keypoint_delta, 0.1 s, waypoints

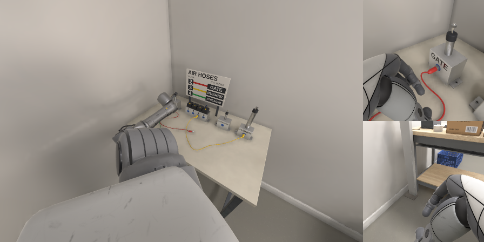R 519 573 -188, 20 82 54, 94 0 -34, 10, tips 17 32 122, 18 70 124, 7 47 80, -11 44 72. L -68 593 827, 48 84 24, 61 -13 -78, 12, tips 16 -31 122, 18 -71 124, 7 -47 80, -11 -43 71. Base. Head 70 41. Camera 1483, 0 66 75, 100 0 0

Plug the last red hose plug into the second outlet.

R500500500496500502504500499t499499500i500502500m500500500r500500500 L516508480506498477511498491t500500500i500501500m500500500r500500500 B500500500 E496501
